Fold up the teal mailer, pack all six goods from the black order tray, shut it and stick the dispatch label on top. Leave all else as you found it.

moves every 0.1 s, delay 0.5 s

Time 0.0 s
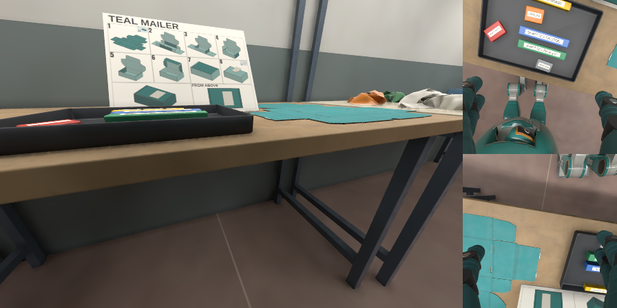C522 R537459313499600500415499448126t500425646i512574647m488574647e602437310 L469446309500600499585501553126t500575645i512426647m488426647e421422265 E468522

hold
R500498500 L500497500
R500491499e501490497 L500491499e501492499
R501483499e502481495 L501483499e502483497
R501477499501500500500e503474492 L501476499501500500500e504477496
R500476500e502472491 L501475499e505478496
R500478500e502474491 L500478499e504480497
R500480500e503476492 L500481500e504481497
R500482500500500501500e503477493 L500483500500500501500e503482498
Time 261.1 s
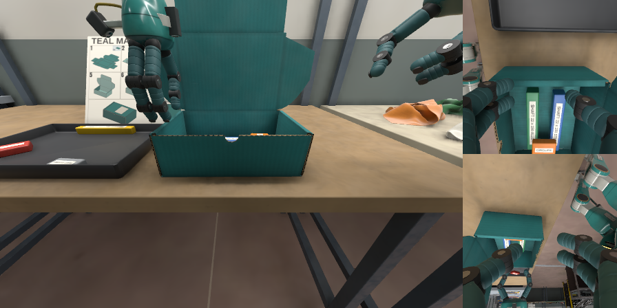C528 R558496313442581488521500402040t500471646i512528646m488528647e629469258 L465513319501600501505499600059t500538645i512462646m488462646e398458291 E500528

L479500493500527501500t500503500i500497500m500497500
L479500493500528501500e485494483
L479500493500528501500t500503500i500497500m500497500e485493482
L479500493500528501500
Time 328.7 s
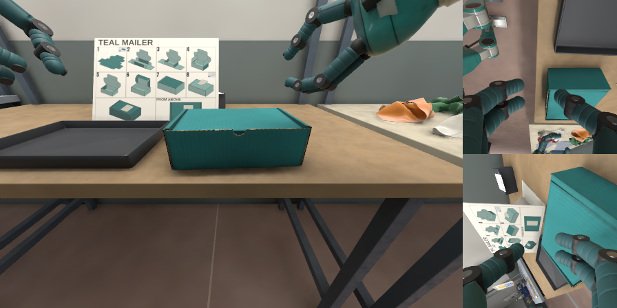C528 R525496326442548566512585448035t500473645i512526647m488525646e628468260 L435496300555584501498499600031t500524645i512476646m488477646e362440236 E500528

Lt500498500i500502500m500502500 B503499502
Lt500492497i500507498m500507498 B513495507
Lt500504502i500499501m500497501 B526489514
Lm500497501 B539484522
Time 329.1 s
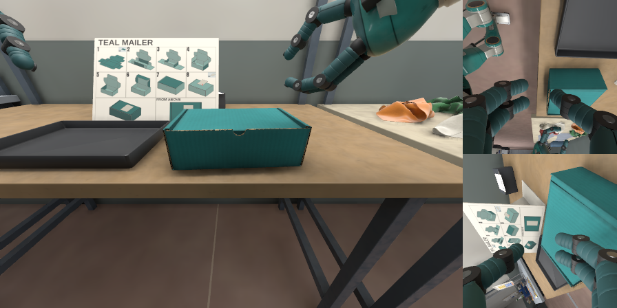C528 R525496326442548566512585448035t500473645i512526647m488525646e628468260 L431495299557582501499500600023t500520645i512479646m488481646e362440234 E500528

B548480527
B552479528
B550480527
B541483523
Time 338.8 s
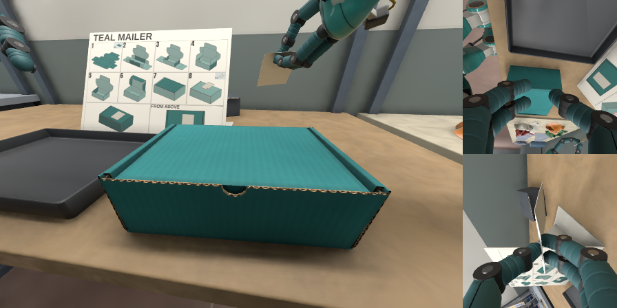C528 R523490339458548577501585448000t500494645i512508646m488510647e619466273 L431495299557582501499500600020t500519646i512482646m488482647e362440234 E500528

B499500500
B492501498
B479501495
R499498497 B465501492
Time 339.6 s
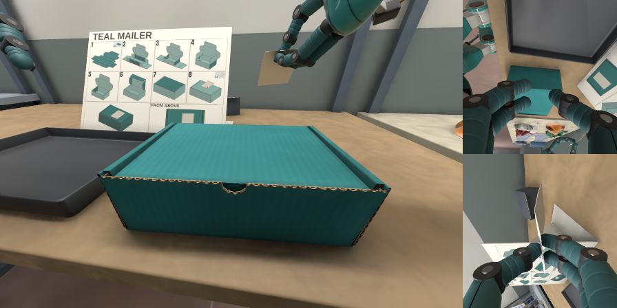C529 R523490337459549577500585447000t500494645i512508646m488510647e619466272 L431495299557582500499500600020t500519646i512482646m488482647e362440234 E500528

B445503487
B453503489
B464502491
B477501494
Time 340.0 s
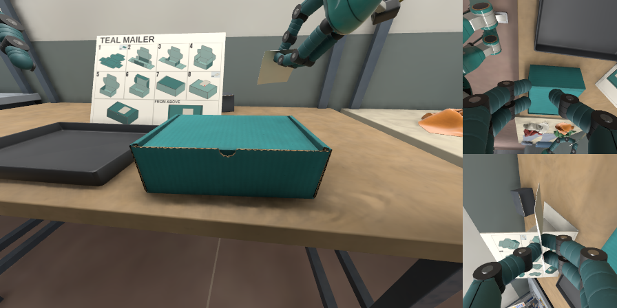C528 R523490337459549577500585447000t500494645i512508646m488510647e619466273 L431495299557582500499500600020t500519646i512482646m488482647e362440234 E500528

hold
hold
hold
hold
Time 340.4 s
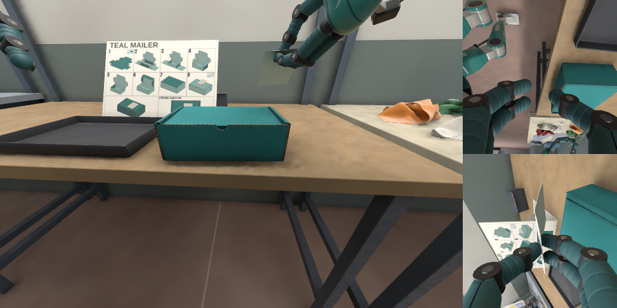C528 R523490337459548577500585447000t500494645i512508646m488510647e619466274 L431495299557582501499500600020t500519646i512482646m488482647e362440235 E500528

hold
hold
hold
hold
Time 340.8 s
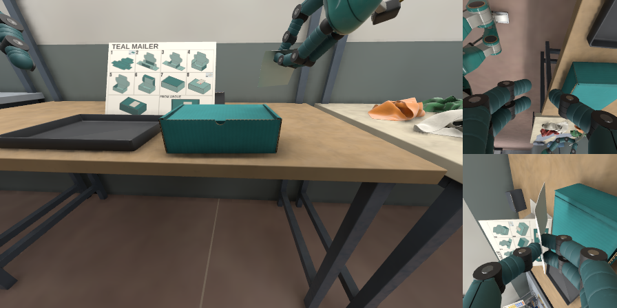C528 R523490337459548577500585447000t500494645i512508646m488510647e619466273 L431495299557582501499500600020t500519646i512482646m488482647e362440234 E500528

B500501498
B500506494
B499512487
B498518480
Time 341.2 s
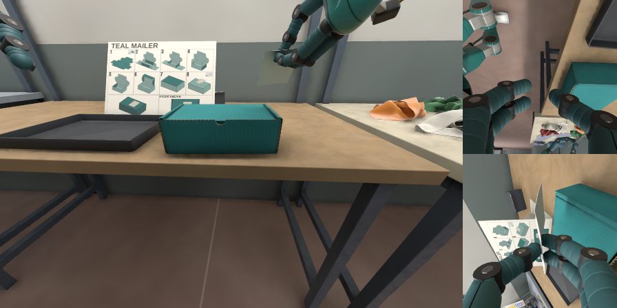C528 R523490337459549577500585447000t500494645i512508646m488510647e619466273 L431495299557582501499500600020t500519646i512482646m488482647e362440234 E500528

B498524474
B498528469
B498531465
B498533462
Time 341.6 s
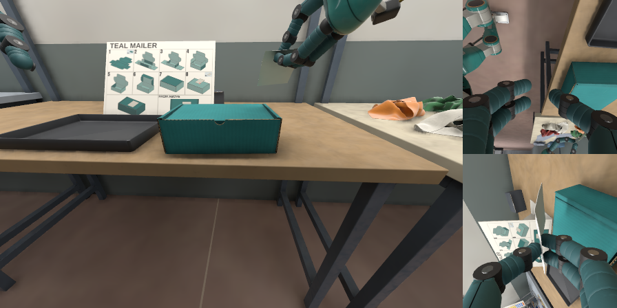C528 R523490337459548577500585447000t500494645i512508646m488510647e618466273 L431495299557582501499500600020t500519646i512482646m488482647e362440234 E500528

B497534462
B497535462
B498534463
B498530466
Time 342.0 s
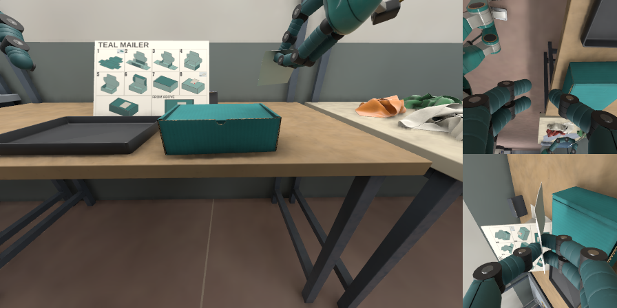C528 R523490337459548577500585447000t500494645i512508646m488510647e619466273 L431495299557582501499500600020t500519646i512482646m488482647e362440234 E500528

B498526469
B498522475
B499517480
B499511487
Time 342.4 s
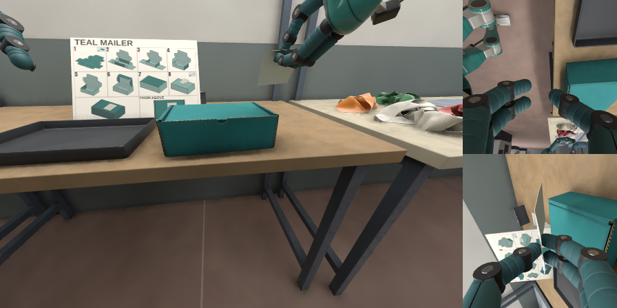C528 R523490337459548577500585447000t500494645i512508646m488510647e618466271 L431495299557582501499500600020t500519646i512482646m488482647e361440236 E500528

B500505494
hold
hold
hold
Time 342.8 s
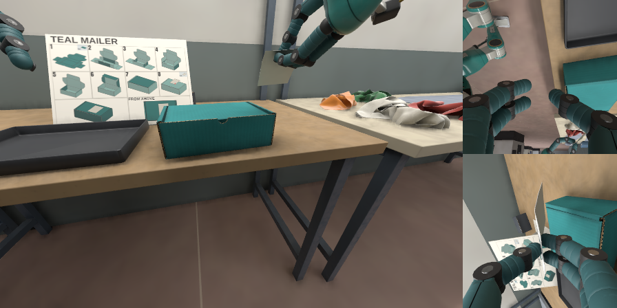C528 R523490337459549577500585447000t500494645i512508646m488510647e619466273 L431495299557582501499500600020t500519646i512482646m488482647e362440234 E500528

hold
R492501502500498500500 L504499506501504502500
R485502504500495500500 L510499513503508504500t500501500i500499500m500499500
R478503507500493500500 L514499520504512505500
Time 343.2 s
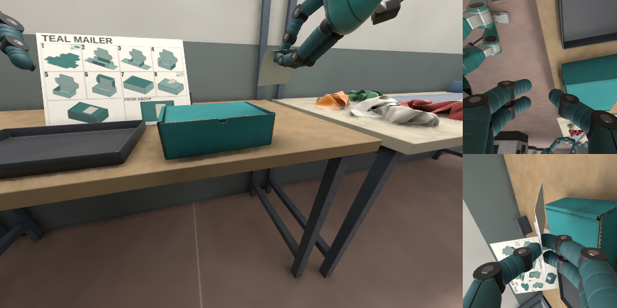C528 R523490337459549577500585447000t500494645i512508646m488510647e619466273 L431495299557582501499500600020t500519646i512482646m488482647e362440234 E500528

R473503509500491500500 L517498523504514506500
R469503509500490500500e483504517 L518497524505515507500
R467503509500489500500 L518497524505515508500t500501500i500499500m500499500
R468503509500489500500 L518498524505515508500
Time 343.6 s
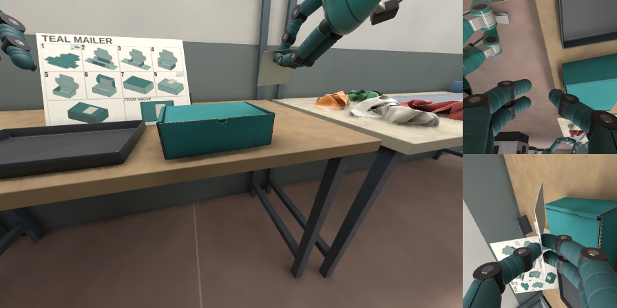C528 R521490337457549576502585447000t500494645i512508646m488510647e617468275 L432495301556583499503499600020t500519646i512482646m488482647e363440239 E500528

R470503509500490500500 L518498524505515507500t500501500i500498500m500498500
R475506507500492500500 L519498524505516507500t500501500i500499500m500499500
R482509506500494500500 L518498523505515507500t500501500i500499500m500499500
R489513504500496501500e493505504 L518498523505515508500e527495529
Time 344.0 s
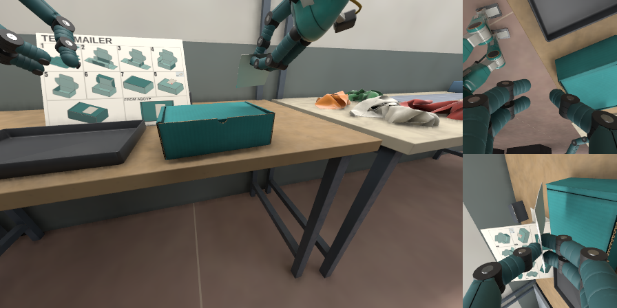C528 R508491341447549570509585448000t500494645i512508646m488510647e610470282 L439494310546588494525494597022t500520646i512481646m488481647e369441257 E500528

R495516502 L518498523506515508500
R498516501 L519498523506516507500
R500516500 L518499523505515507500t500501500i500498500m500499500
R501513498 L518498524505515508500
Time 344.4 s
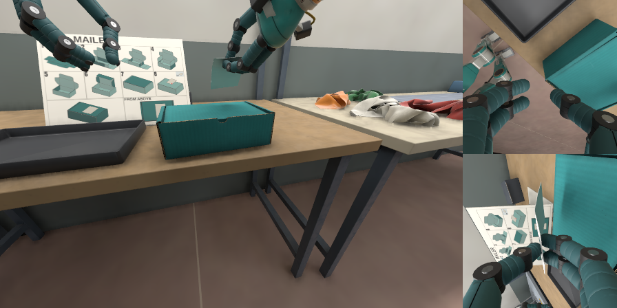C528 R496493344438549562516585449000t500494645i512508646m488510647e603472288 L447493321534593491548491587024t500521646i512480646m488480647e380441272 E500528

R501512497 L518498523505515508500t500502500m500498500
R501511496 L518498523505516507500
R501511496 L518499523505516507500i500499500
R501510496 L518499523505515508500m500499500
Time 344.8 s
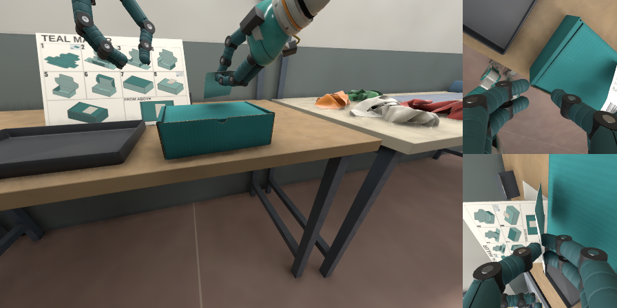C528 R493500345436548560517585450000t500494645i512508646m488510647e601476288 L454492331521597492569491572025t500522646i512480646m488480647e393439284 E500528

R501510496501499500500 L520501523505515507500
R501510496503499501500 L526510522505513506500
R501510496503500501500 L530517519504509505500
R501510497503500501500e502511495 L526519514
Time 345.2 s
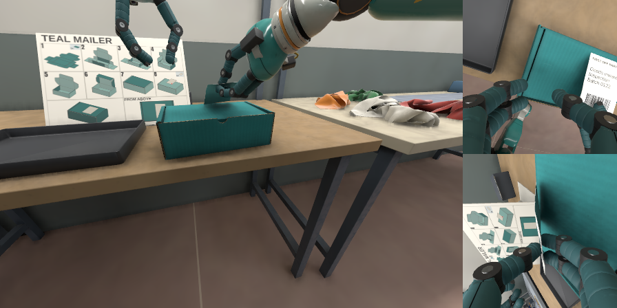C528 R494505344437548560517585450000t500494645i512508646m488510647e602480287 L460492341510599494583495556028t500523646i512478646m488478647e404439291 E500528

R501508498504500501500e502509495 L520518508501501500500
R501505498 L518520505
R500502499t500503498i500499500 L519523503
L521527503
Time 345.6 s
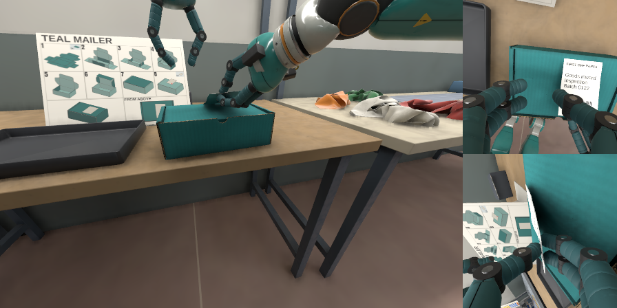C528 R494509343436547561517586452000t500494645i512508646m488510647e603484285 L469493351499600500593501536029t500524646i512477647m488477647e420440297 E500528

L521527504
L514523502
L507517500
L502515499
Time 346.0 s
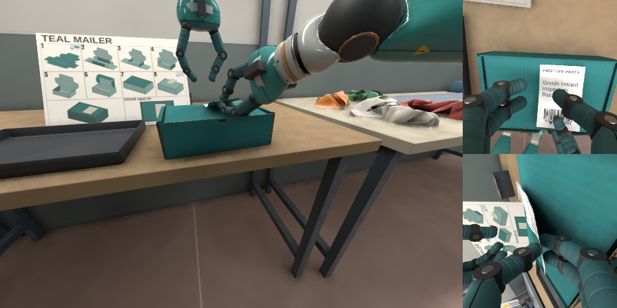C528 R495512342436543563516588456000t500494645i512507646m488511647e604488283 L479501356497600502595502532029t500524646i512477647m488477647e431445300 E500528

L501514499
R500501500500500501500 L500512499
L500512500
Lt500501501
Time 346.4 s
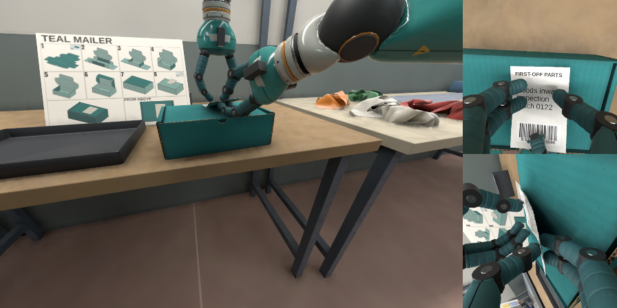C528 R494512342436543563516588456000t500494645i512507647m488511647e604487283 L487513357497600502595502532029t500524646i512477647m488477647e439451302 E500528

Lt500502501
hold
Lm500502501
Rt500503499i500499499 Lt500503501
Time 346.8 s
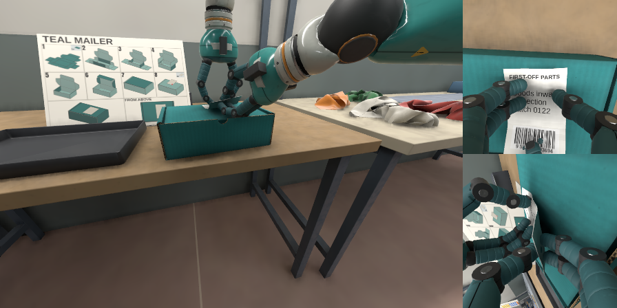C528 R495513342436543563516588456000t500494645i512508647m488510647e604488283 L488515357498600503595501532029t500523645i512477647m488477646e439453302 E500528

R500499500t500501500i500500499m500499500 L500510499m500502502
R500496500t500499500i500501500m500501500 L500509499t500503502
Rt500498500i500502500m500502500 L500507500t500503502m500502502
R500497499t500496500i500503500m500504500 L500506500
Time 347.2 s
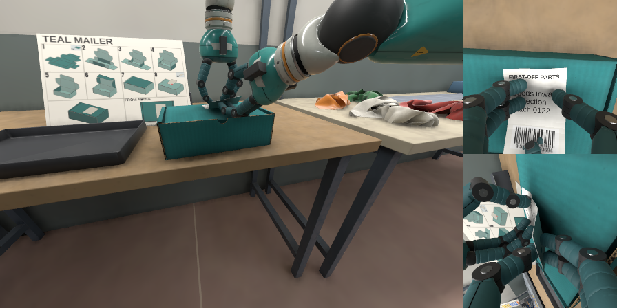C528 R495513342436543563516588455000t500494645i512508647m488510647e604488283 L488515357498600502595501532029t500523645i512477647m488476646e439453302 E500528

R501497494t500495500i500504500m500505500
R503497489t500491500i500508499m500508500 Lt500503501
R504498487t500492500i500508498 Lt500503501
R504499486i500507498m500504499 L499506500500500501500m500499500
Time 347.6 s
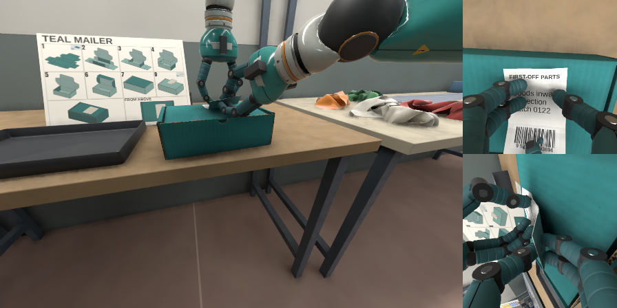C528 R495512342436544563516588455000t500493645i512509647m488511647e604487283 L488515357498600502595501532029t500523645i512477647m488477646e439453302 E500528

R504500485i500506498m500503499 L498506500
R504501485i500507500
R505501487e507500494 Lt500501500m500498500
R505501488e506499495
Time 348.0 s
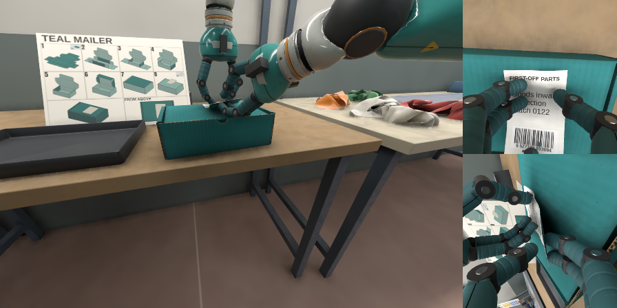C528 R496511339436543563515588456013t500486645i512514648m488518647e605488282 L489515357498600502595501532029t500524646i512477647m488479648e439452302 E500528

R503501492i500507502m500499500e504500497
Ri500504502e501500499
Ri500502502m500498500
Ri500501502 Lt500500501m500498500
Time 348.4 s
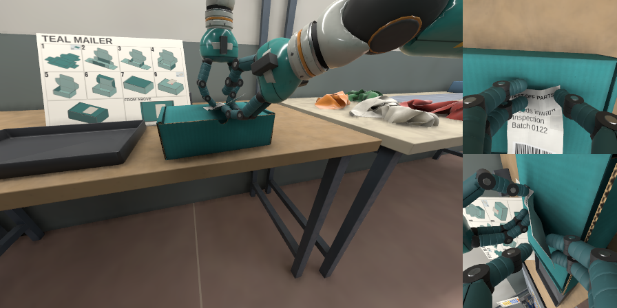C528 R497511334435543563515588456019t500482645i512515644m488521646e608488279 L489515357498600502595501532030t500525646i512477647m488478647e439453302 E500528

Ri500499501
Rm500499500 L499503500t500504500i500496500m500493500
R500501501i500498500m500499500 L498495500t500509500i500493500m500489500
Ri500498500 L498484500t500507500i500496500m500495500
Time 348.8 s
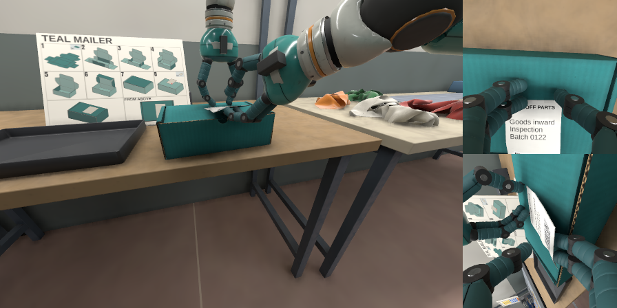C528 R498510331436543563515588456021t500482645i512520646m488521646e609488279 L489515357498600502595501532030t500525646i512477647m488478646e439453302 E500528

Ri500498500m500499500 L497476499501500500500t500510500i500490500m500491500
Ri500498500 L493477498501500499500t500503500i500495500m500497500
L487483496502500498500t500510500i500488500m500490500
L483491494503500497500t500503500i500496500m500497500
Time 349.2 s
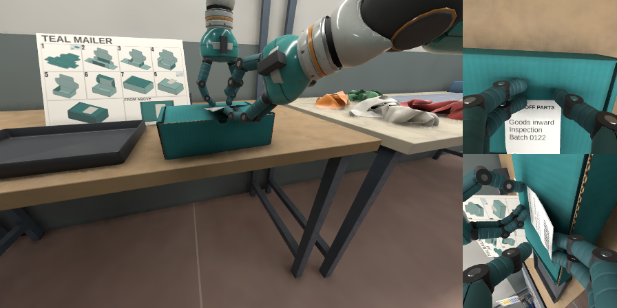C528 R498511331435543563515588456021t500482645i512520647m488520646e609488279 L489515357498600502595501532031t500525646i512477647m488476646e439453302 E500528

R498499504 L480495494504500496500t500510500i500489500m500489500e465491494
R497497509 L479497494503500496500t500503500i500496500m500496500
R497497510 L479497493503500496500t500510500i500489500m500489500
R496499510 L479499493503500495500t500503500i500496500m500497500
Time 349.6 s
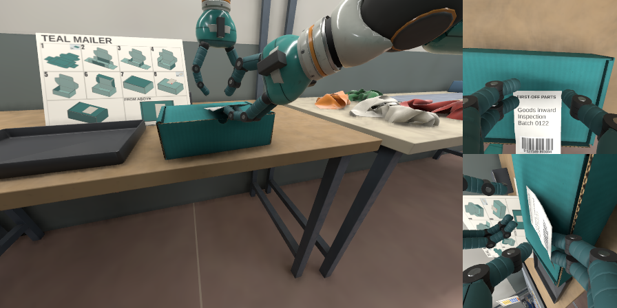C528 R498511331435543563515588456019t500482645i512518647m488519646e609488279 L486506356498600504595500532051t500535646i512468647m488467646e434447301 E500528

R496500510 L480501494504500495500t500511500i500489500m500489500
R496500511m500501500 L482505495503500496500t500504500i500496500m500496500
R497500511 L488510496502500496500t500511500i500489500m500489500
R497501510 L493515498502500496500t500503500i500497500m500497500
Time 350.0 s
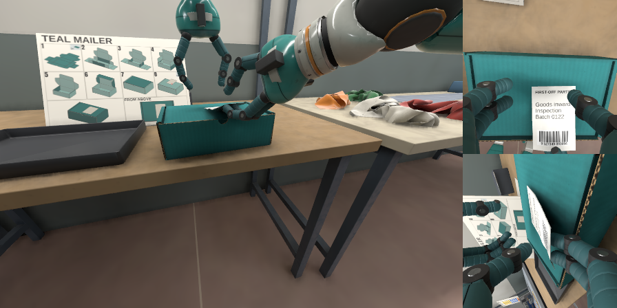C528 R497510333435543563515588456019t500482645i512517647m488519646e608487280 L478504353504600509594493532067t500543646i512459647m488459647e419444298 E500528

R498501506 L495517499502500496500t500510500i500489500m500490500
L496516499501500496500t500517499i500484499m500484499
L498509499t500523497i500480498m500480498
L500503500t500521495i500477494m500477494
